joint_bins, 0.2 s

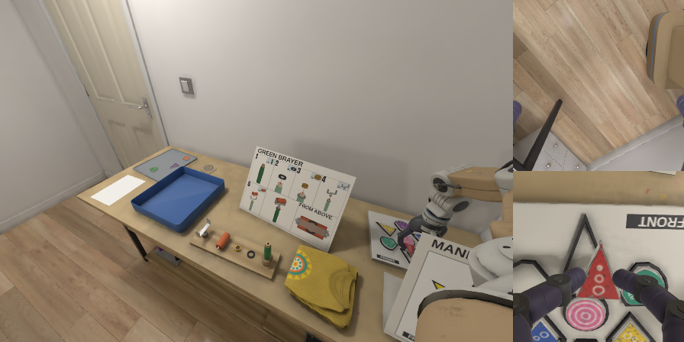R joints 54 85 -96 54 -53 21 29, 171 -715 63, 0 1 -100, 80 60 0, 21, tips 0 -19 146, 0 19 146. L joints 131 24 79 107 71 33 -140, 134 614 340, 0 0 -100, 0 -100 0, 126, tips 0 75 146, 0 -74 147. Torso joints 550. Base. Head -30 35. Camera 92 -45 677, 71 -41 -58, -50 -87 0

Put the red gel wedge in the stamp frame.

117 123 123 118 141 138 127 14 128 129 128 128 128 128 128 128 128 128 128 128 128 255 128 128 128 128 128 128 128 128 128 128 128 128
